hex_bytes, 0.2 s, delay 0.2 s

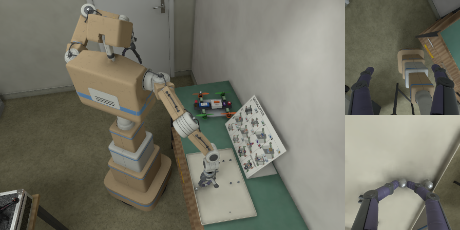R 177 1271 584, 0 100 0, -91 0 -41, 15, tips 0 -16 146, 0 16 146. L -312 1013 1431, 0 100 0, 91 0 -41, 126, tips 0 75 146, 0 -74 147. Base. Camera 1293, -1 75 66, 100 1 0

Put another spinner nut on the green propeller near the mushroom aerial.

6D47537857FA80567CFFF8008117FA800800800800800800800800800000800800800800800800800800800
